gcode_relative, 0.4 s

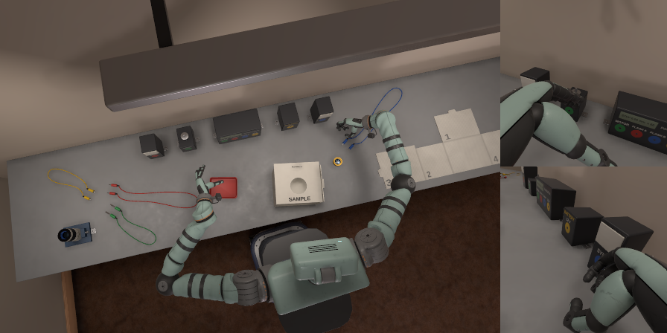R 562 -374 81, -29 44 -85, 84 54 0, 15, tips 14 20 91, 14 59 91, 5 36 62. L 524 252 216, 45 -64 -62, -82 -57 0, 81, tips 13 10 103, 18 -89 104, 3 -89 105. Base. Camera 270 170 1510, 18 -6 -98, -29 -96 0

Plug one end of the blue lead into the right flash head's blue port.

T1 G91 G1 X0.2 Y-0.5 Z-0.2 A0.2 B0.0 C0.0 S15.7
T2 G91 G1 X0.1 Y-0.7 Z0.1 A0.2 B0.0 C0.0 S80.6
M100 (base) -0.7 -67.3 -3.6
